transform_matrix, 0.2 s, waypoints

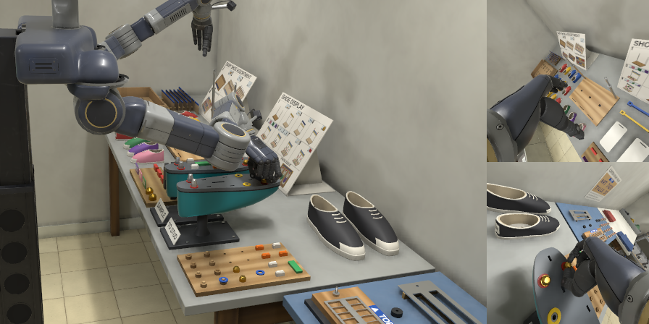R 549 -43 153, 3 -3 -100, 57 -82 5, 5, tips 16 33 106, 18 60 108, 7 45 63, -11 42 56, -22 42 51. L 539 559 429, -1 0 -100, -34 -94 0, 96, tips 15 12 123, 21 -106 124, 4 -106 125, -13 -107 122, -28 -104 102. Base. Camera -42 -1451 753, 33 88 -33, 94 -33 6
right matrix: 0.818 0.574 0.032 0.549 0.575 -0.818 -0.033 -0.043 0.007 0.045 -0.999 0.153; gripper: 0.005; thumb: 0.016 0.033 0.106; index: 0.018 0.060 0.108; middle: 0.007 0.045 0.063; ring: -0.011 0.042 0.056; little: -0.022 0.042 0.051
left matrix: 0.939 -0.344 -0.005 0.539 -0.344 -0.939 -0.003 0.559 -0.004 0.004 -1.000 0.429; gripper: 0.096; thumb: 0.015 0.012 0.123; index: 0.021 -0.106 0.124; middle: 0.004 -0.106 0.125; ring: -0.013 -0.107 0.122; little: -0.028 -0.104 0.102
base: 0.000 0.000 0.000

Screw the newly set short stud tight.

right matrix: 0.951 0.310 0.012 0.549 0.310 -0.949 -0.052 -0.043 -0.005 0.053 -0.999 0.153; gripper: 0.000; thumb: 0.019 0.041 0.102; index: 0.020 0.050 0.103; middle: 0.007 0.044 0.063; ring: -0.011 0.043 0.056; little: -0.021 0.041 0.051
left matrix: 0.938 -0.346 -0.005 0.539 -0.346 -0.938 -0.004 0.559 -0.003 0.005 -1.000 0.429
base: 0.001 0.000 -0.001
